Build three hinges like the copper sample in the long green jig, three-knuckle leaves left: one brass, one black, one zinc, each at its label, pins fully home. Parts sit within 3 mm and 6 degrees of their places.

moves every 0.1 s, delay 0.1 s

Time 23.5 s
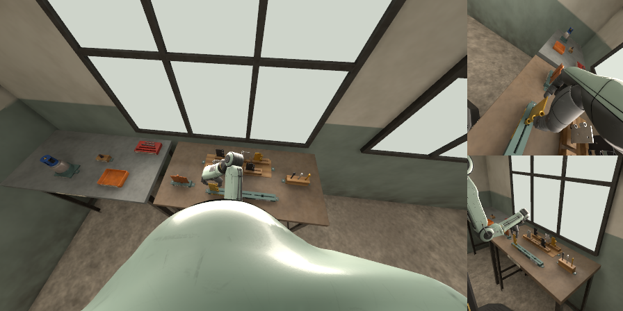C556 R468707340500600494401501515034t520519649i519590650m508554576r486551567e497664260

hold
hold
hold
hold
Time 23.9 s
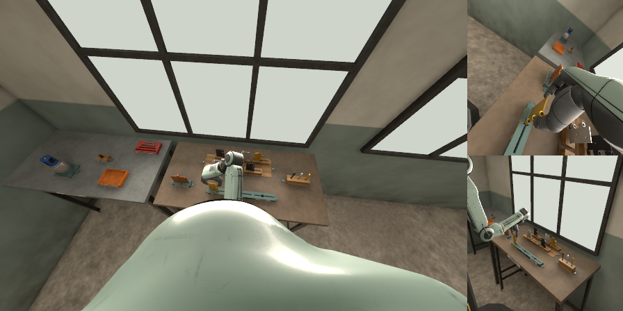C556 R468706340500600494401501515034t520519649i519590650m508554576r486551567e497664260

hold
hold
hold
hold
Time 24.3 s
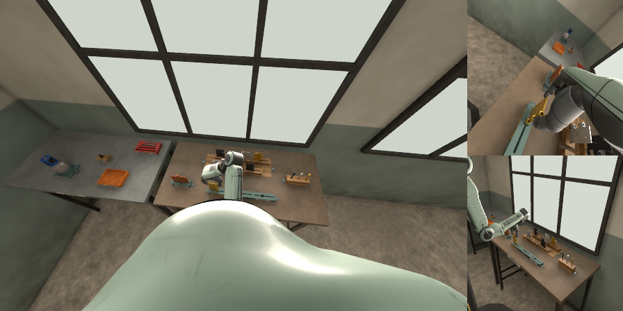C556 R468706340500600494401501515034t520519649i519590650m508554576r486551567e497664260

R500500500500499501500
Rt499508499
R500501500500499500500
R500503500
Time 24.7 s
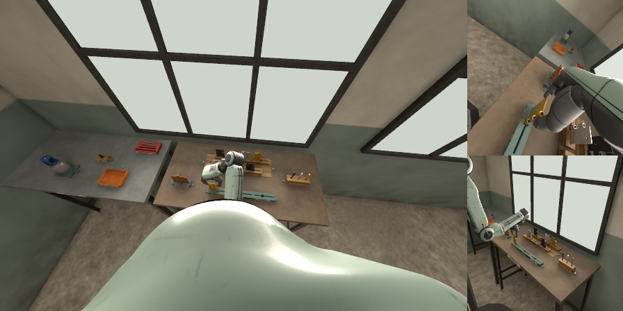C556 R468706340499600494401500514034t519519649i519590650m508554576r486551567e497664260

R500504500
hold
hold
hold
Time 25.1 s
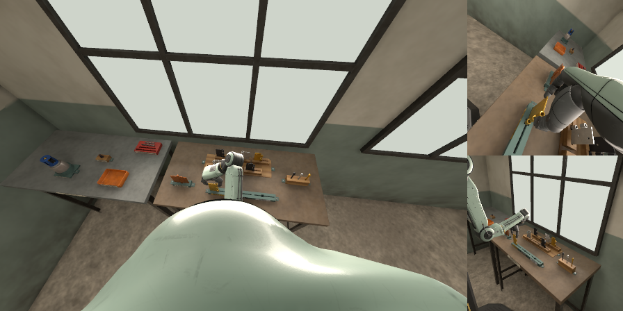C556 R468708340500600494401500513034t518519649i519590650m508554576r486551567e497664260

R500503500
R500508499
R500509499
R500507500t501506499i501494499
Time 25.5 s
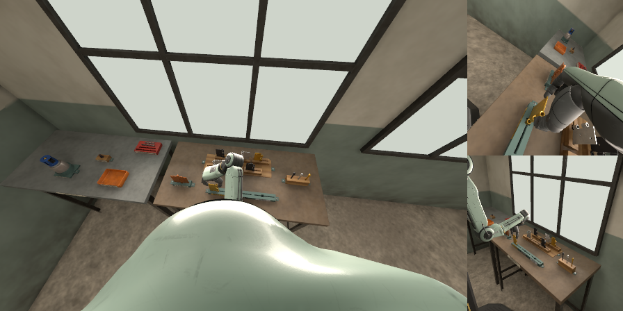C556 R468710340500600494401500513034t518519649i519590650m508554576r486551567e497664260

R500503500t500502500i500498500
Rt500499500i500501500
hold
Rt500499500i500501500
Ri500501500
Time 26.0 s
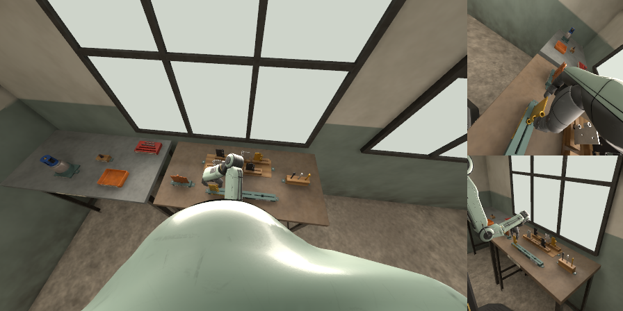C556 R468711340500600494401500513036t518517649i519592650m508554576r486551567e497664259

Rt500497500i500503500
Rt500496500i500504500
R500495500t500497500i500503500
R500486500t501500500i500502500m500499505r500498505
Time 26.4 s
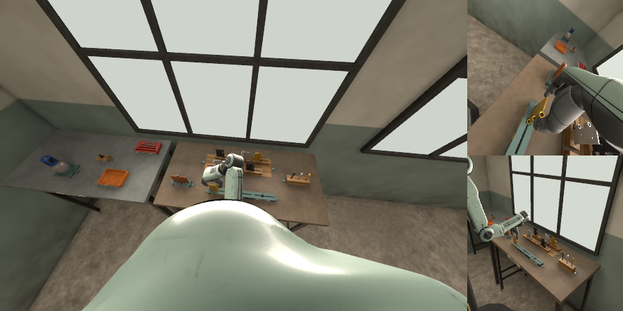C556 R468711340500600494401500513040t518514649i519594650m508554576r486551567e497664259

R503482502500503500500t501505500i500496500m500499513r501497513
R508485506500510500500t501506500i500496500
R516490512500521500500t500505500
R527494520500533500500t500502500i500498500r500500501
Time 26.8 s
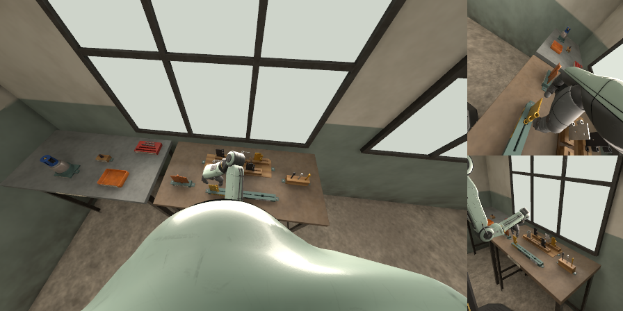C556 R470705341499600494402500520036t519517649i519593650m508552587r487548578e497664259

R534496525501541499500t501505499i501494499m500500499r500500498
R536497528501545499500t500501500i500499500m500500501r499500500
R535497528501545499500t500501500i500501500m500500501r500500501
R534497527501543498500r500500501
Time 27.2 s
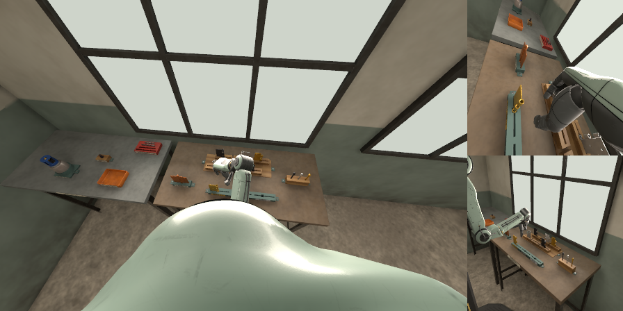C556 R483703352496600495430501571030t520521648i520589649m508552588r486548579e498664254

R532498524501540498500
R530498523501538498500
R528497522501537498500
R527497522501536498500
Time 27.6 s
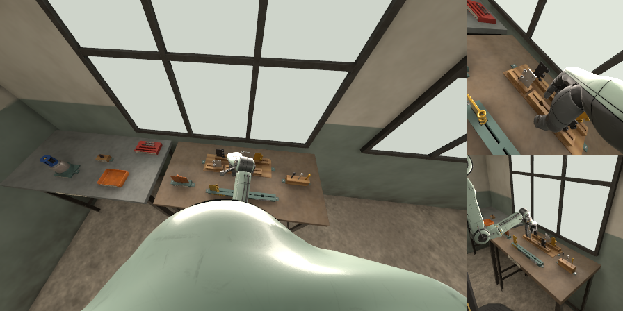C556 R497702363495600498485501599032t519521649i520591650m508552590r486548580e498665252

R528498522501535498500
R528498523500536498500
R528498523500537498500
R529497524499537497500
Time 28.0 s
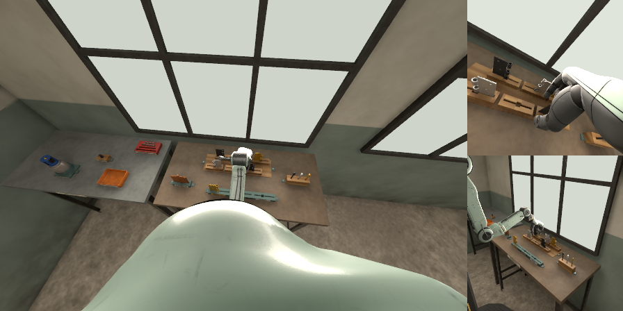C556 R510700373496600500539501592032t519521649i520591650m508552590r486548580e498664260

R530497525499538498500
R529497525499538498500
R528497523499537498500
R527497522499535498500
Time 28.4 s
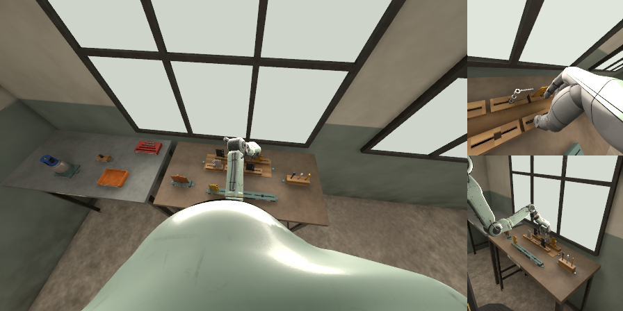C556 R523699384498600501583501555032t519521649i520591650m508552590r486548580e498659278

R526497520499532498500
R522498518499528499500
R520499516499526499500
R515503512499520499500
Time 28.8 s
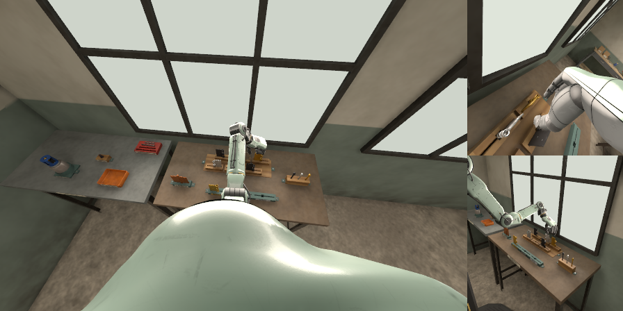C556 R534699392499600501600501509032t519521649i520591650m508552590r486548580e499648299

R509508507500511499500
R504509503500505499500
R501504500500502500500
hold
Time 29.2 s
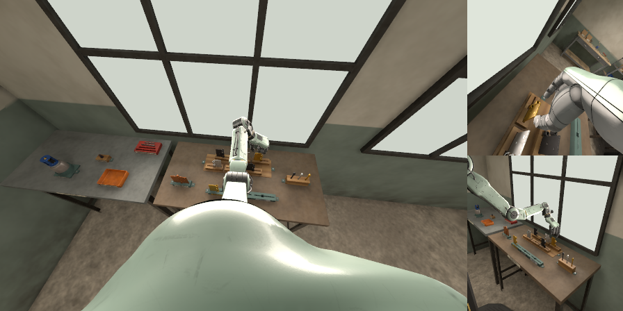C556 R539702396500600500599500488032t519521649i520591650m508552590r486548580e501640310

hold
hold
hold
hold
hold
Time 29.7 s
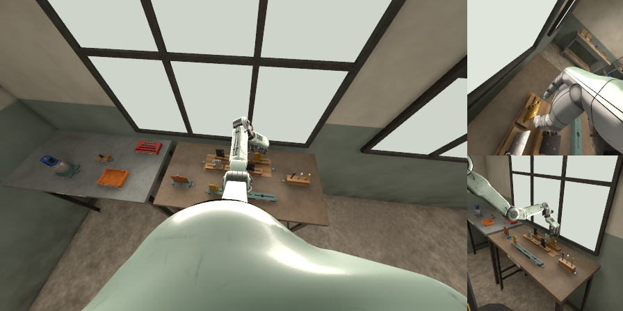C556 R539702396500600500599500488032t519521649i520591650m508552590r486548580e501640310

R500507500
R500515500
R500517500
R500514500
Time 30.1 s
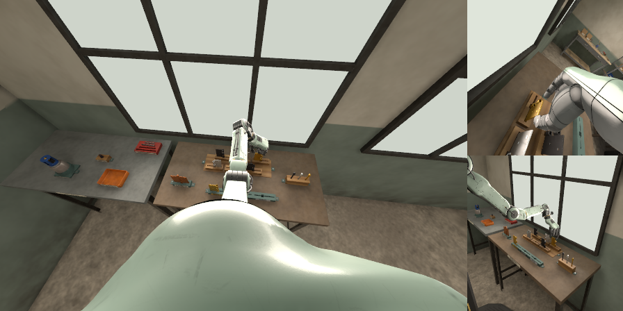C556 R539706396500600500599500488032t519521649i520591650m508552590r486548580e501639310

R500508500
hold
hold
Rt500502500i500499500
Rt500505500i500495500
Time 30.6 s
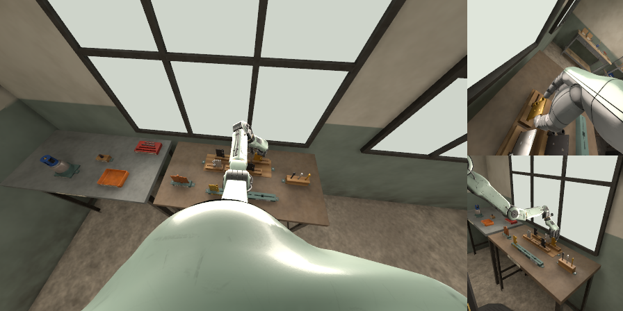C556 R539709396500600500599500488032t519521649i520591650m508552590r486548580e501639311

Rt500505500
Rt500505500i500496500
Rt500504500i500496500
Rt500504500i500496500
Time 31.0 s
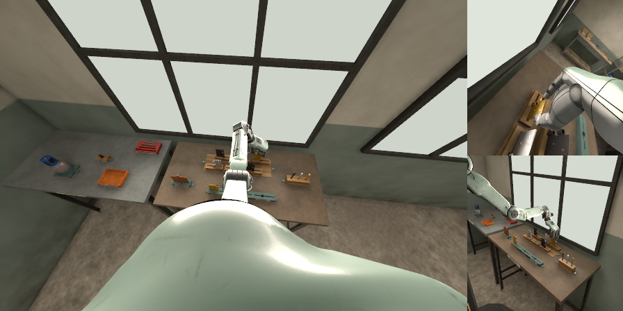C556 R539709396500600500599500488024t519526649i520587650m508552590r486548580e501639311

Rt500499500i500496500
Rt500503499i500498499m500500499
Rt501507499i501494499m500500496r500500497
Rt501509499r500500496
Ri501494499m500500496
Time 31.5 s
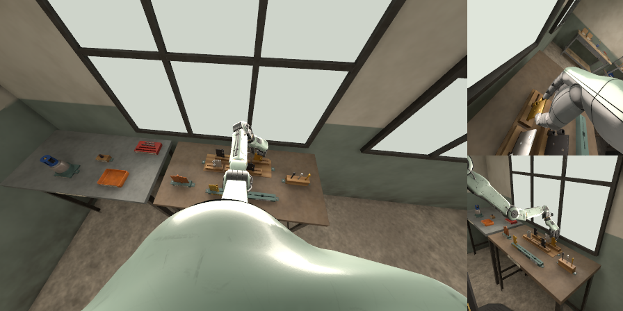C556 R539709396500600500599500488023t519527649i520585650m508552588r486548579e501639311

Ri500493499m500500496r500500497
Rm500500496r500500497
Rm500500496r500500497
Rm500500496r500501497
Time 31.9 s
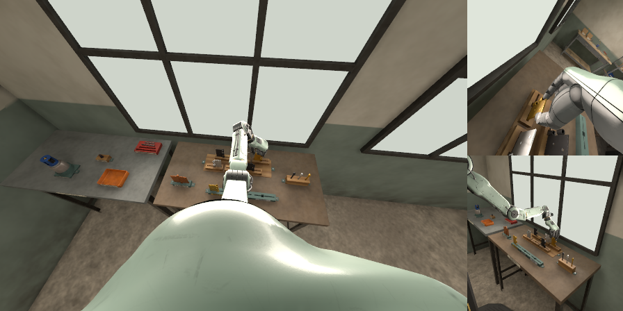C556 R539709396500600500599500488022t520528649i520585650m508553583r487548574e501639311

R500498500m500500496r500501497
R500489500
R500479500m500501497r500501497
R500473500500498500500
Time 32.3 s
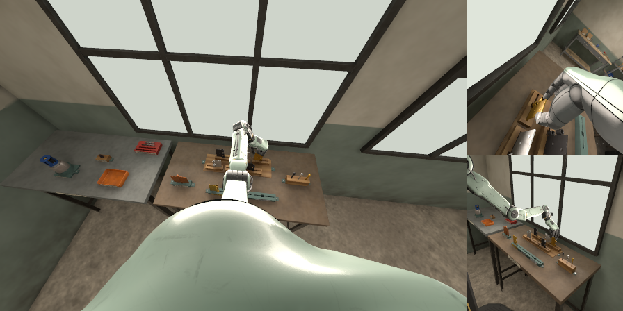C556 R539707396500600500599500488022t520528649i520585650m508553578r486549571e501639310

R499470499500497500500
R497467496500492500500r500502498
R495467494500486500500
R493471492500480500500
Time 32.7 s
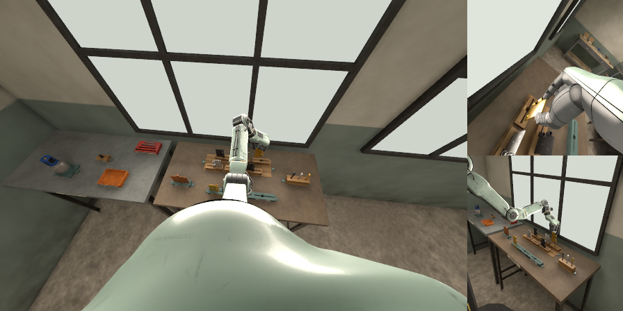C556 R538694396500600501600500495022t520528649i520585650m508554576r486551568e501642307

R491473490500476500500
R489477487500472500500
R486485484500466500500
R484491481499462500500
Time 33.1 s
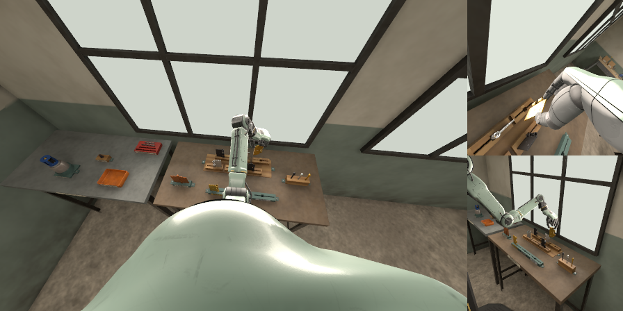C556 R534682391500600501595500531022t520528649i520585650m508554576r486552567e500650295

R482495478499461500500
R480498476500461500500
R478501474500461500500
R477501473500461501500
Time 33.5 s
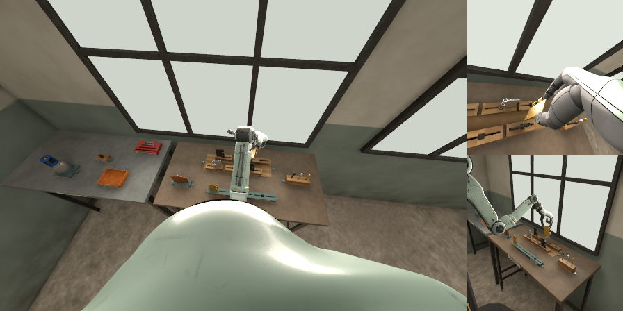C556 R527679382501600500562500579022t520528649i520585650m508554576r486552567e501659278

R477500473500461501500
R476500473500461501500
R476501473499460501500
R476502473499459501500t499507499i501492499
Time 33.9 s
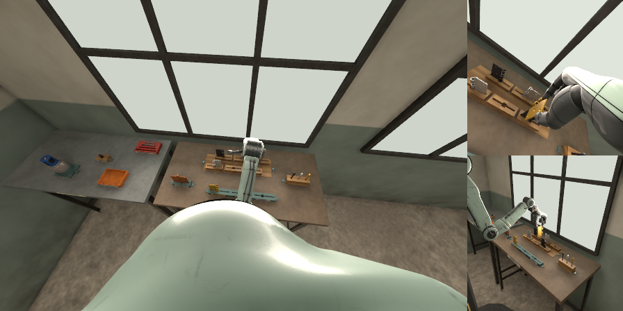C556 R516679369501600501506499600022t520528649i520585650m508554576r486552567e501662265

R476505473499458501500
R476508473499457501500
R476515472499456501500
R476520472498456501500
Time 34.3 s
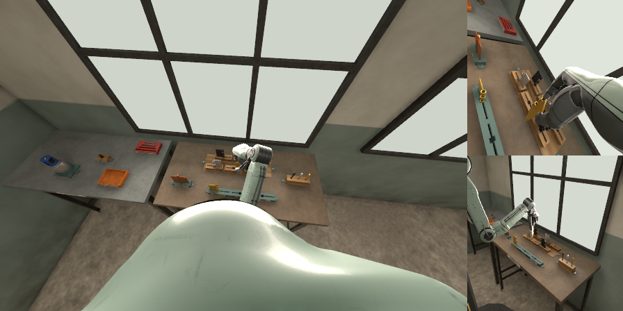C556 R505681357502600502445500583022t518527649i520585650m508554576r486552567e502663261

R475524473498458501500
R475526475498462501500
R477527477498470501500
R480525481498479501500
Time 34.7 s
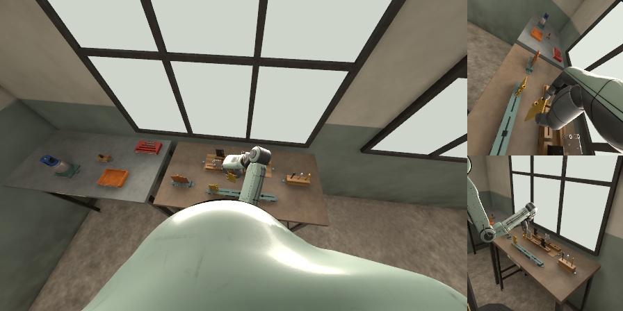C556 R495691345501600502406500534022t518527649i520584650m508554576r486552567e501663261

R483522486499487501500
R487519490499494501500t501508498
R491516494499498500500
R495513497
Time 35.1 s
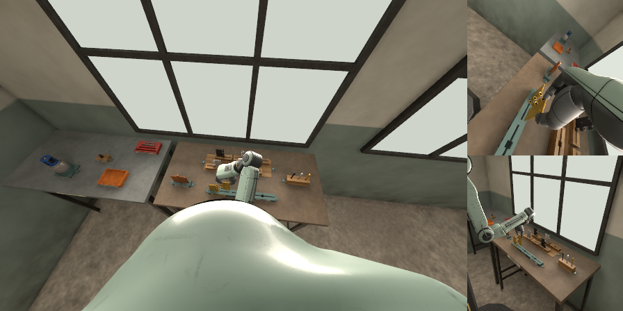C556 R487701339500600501401500512022t518528649i520585650m508554576r486552567e500664258

R498507499
hold
hold
hold
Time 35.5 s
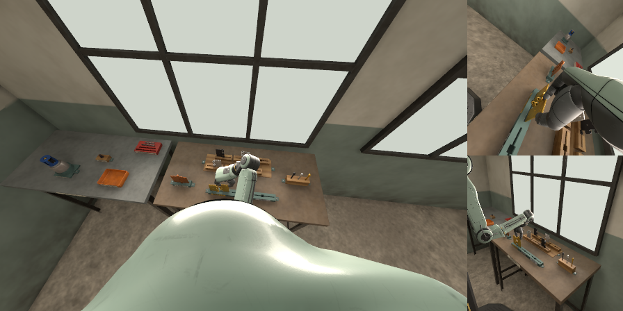C556 R486705338500600501401500512022t519528648i520585650m508554576r486552567e499664257

hold
hold
hold
hold
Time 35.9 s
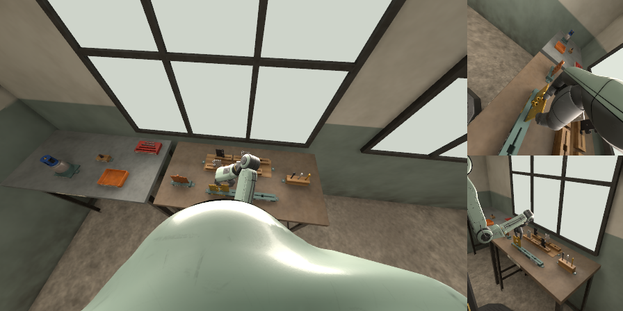C556 R486705338500600501401500512022t519528648i520585650m508554576r486552567e499664257

hold
hold
hold
hold
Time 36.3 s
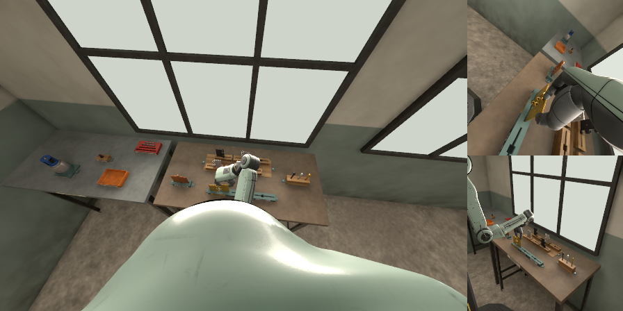C556 R486705338500600501401500512022t519528648i520585650m508554576r486552567e499664257

hold
Rt502507499
hold
hold
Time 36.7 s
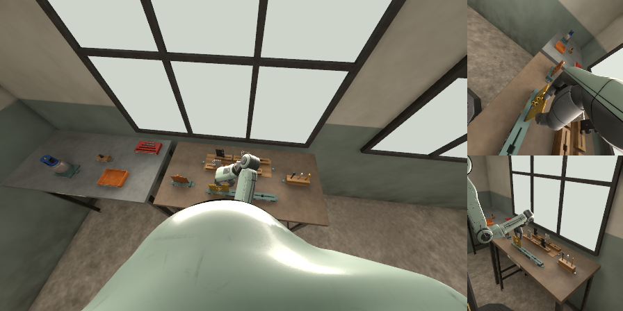C556 R486705338500600501401500512022t519528648i520585650m508554576r486552567e499664257

hold
R500499500500500501500
R500500500
R500500499501501501500
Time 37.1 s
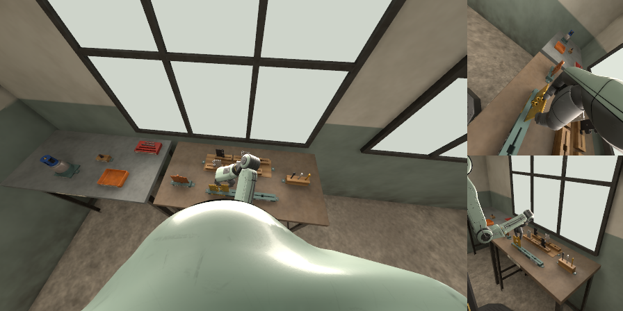C556 R486705338500600501401500512022t520528648i520585650m508554576r486552567e499664257

R500500499
R500501500
R500503500
R500503500
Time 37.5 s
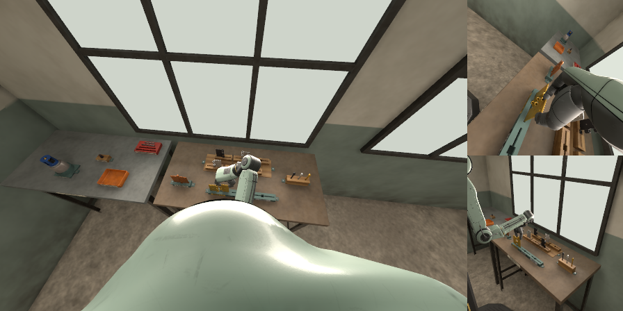C556 R486705338499600501401499513022t520528648i520585650m508554576r486552567e499664256

R500502500
hold
hold
R500504499
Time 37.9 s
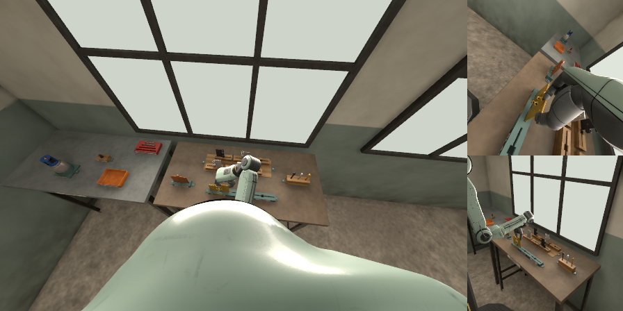C556 R486706338499600501401499513022t520528648i520585650m508554576r486552567e499664256

R500508499
R500509499
R500507500t500505499i501494499
R500504500t500502500i500498500
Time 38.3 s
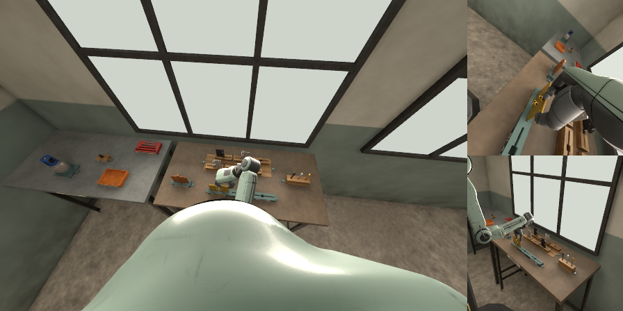C556 R486709338499600501401499513022t520528648i520585650m508554576r486552567e499664255

R501501499t500499500i500501500
hold
Rt500499500i500501500
Ri500501500
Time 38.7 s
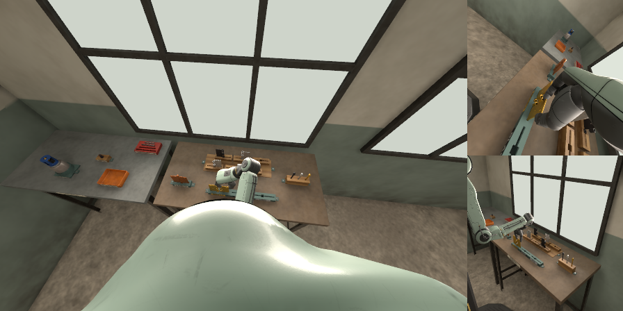C556 R486710338499600501401499513025t520526649i520586650m508554576r486552567e499664255

Rt501497500i500503500
hold
R500496500t500498500
R500488500t499500500
R502483500499503501500m500499503r500499503
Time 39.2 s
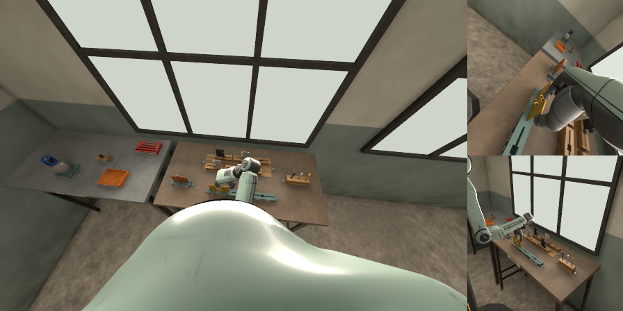C556 R486709337499600501401499513029t520523649i519589650m508554576r486552567e499664255

R504486499497510502500m500500507r500498506
R510492496494520503500m500500507r500499506
R517498492491532506500m500500507r500499507
R522500489490540509500i500499500m500500506r500499506
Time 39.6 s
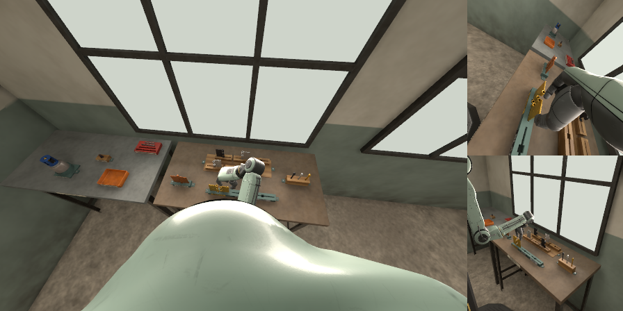C556 R489704336494600495406496535028t519524649i519589650m508553583r486550573e499664253

R525502487490544511500m500499505r500498505
R523503488492541511500m500500503r500499503
R517505490494534509500m500500502
R510511494496523505500
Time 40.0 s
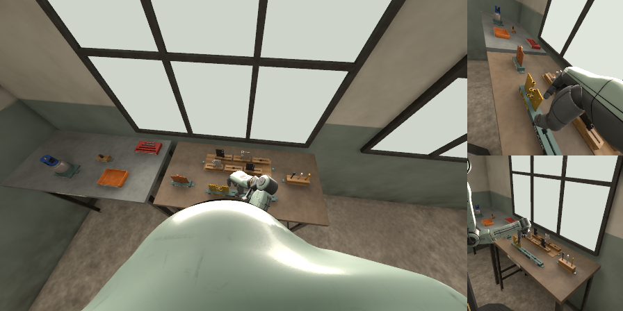C556 R498704331473596492446492584028t519524649i520588650m508552588r487549579e494665240

R504520498498511502500
R500529500
R498537500
R497537500
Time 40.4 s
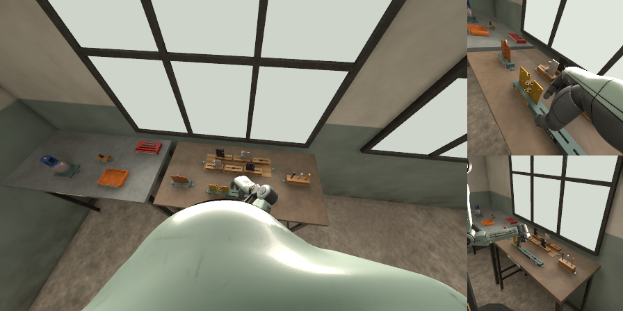C556 R500715330468594493460493591028t519524649i520588650m508552589r487549579e491664234

R496531500
R494521500
R490510501
R486503502
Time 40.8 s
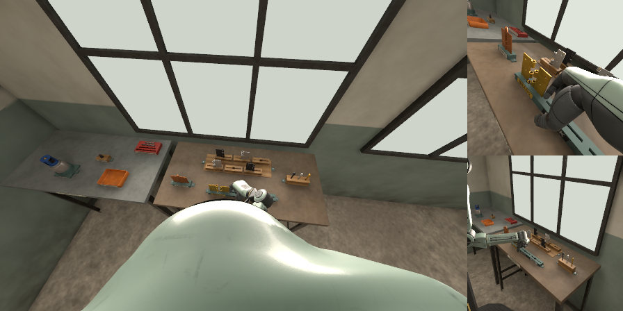C556 R497727330468595493460493591027t519524649i520588650m508552589r487549579e491664234

R484500502
R488499501
R494499500
Ri500500499
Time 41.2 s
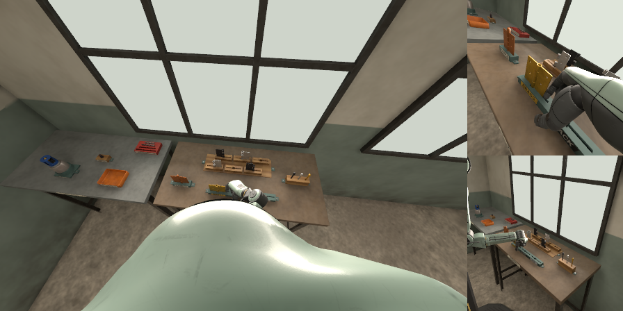C556 R492727331469595493460493591027t519524649i520588650m508552589r487549579e491664232

R500500500
hold
Ri500501500
hold
Ri500502501
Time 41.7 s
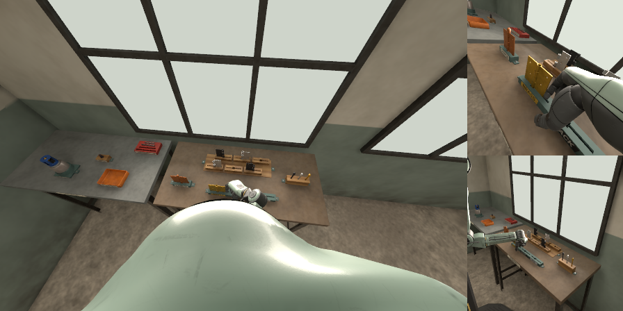C556 R492727331469595493460493591027t519524649i520588649m508553589r487549579e491664231

hold
hold
hold
R506491499
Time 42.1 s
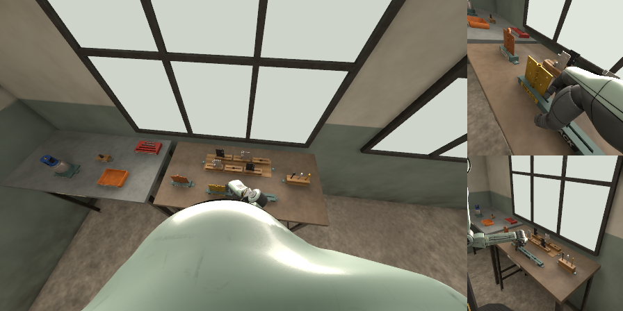C556 R492727331468595493460493591028t519524649i520588650m508553589r487549579e491664231

R512480499
R514466499
R514457499500501500500t500502500i500497500
R517462500500502500500t500505500i500494500
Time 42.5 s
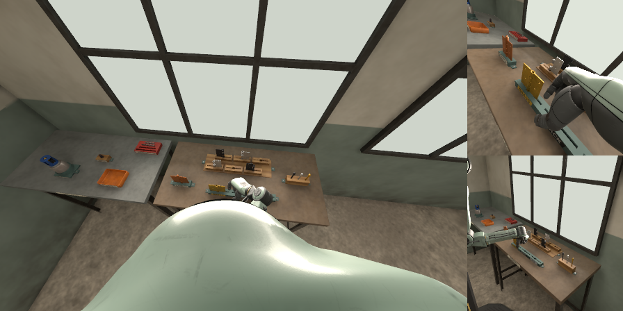C556 R497715330468595494460492591028t519524649i520589650m508553589r487549579e490664232

R523472503499504499500t500505500i500494500
R536483508499509497500t500505500i500493500
R549492511499513496500t500504500i500495500
R559494513499515495500t500504500
